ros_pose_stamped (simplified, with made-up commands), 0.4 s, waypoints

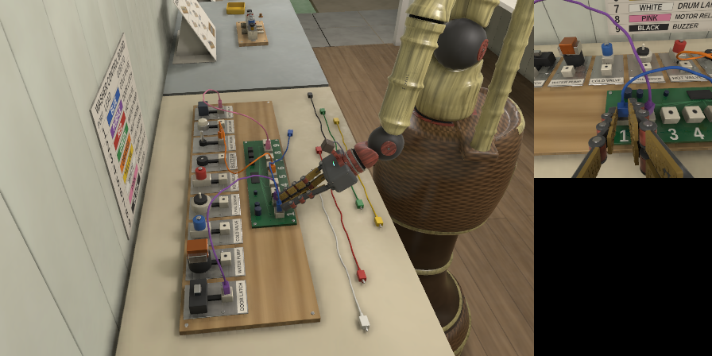R 434 336 68, 80 21 -57, 25 -97 0, 16. Base. Camera 349 1179 807, 13 -78 -62, -99 -15 -1
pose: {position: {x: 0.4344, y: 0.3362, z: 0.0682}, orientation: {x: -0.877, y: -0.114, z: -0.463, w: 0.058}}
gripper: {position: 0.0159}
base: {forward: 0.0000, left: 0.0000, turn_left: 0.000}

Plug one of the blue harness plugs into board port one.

pose: {position: {x: 0.4348, y: 0.3362, z: 0.0682}, orientation: {x: -0.877, y: -0.114, z: -0.462, w: 0.058}}
gripper: {position: 0.0271}
base: {forward: -0.0001, left: 0.0000, turn_left: 0.000}
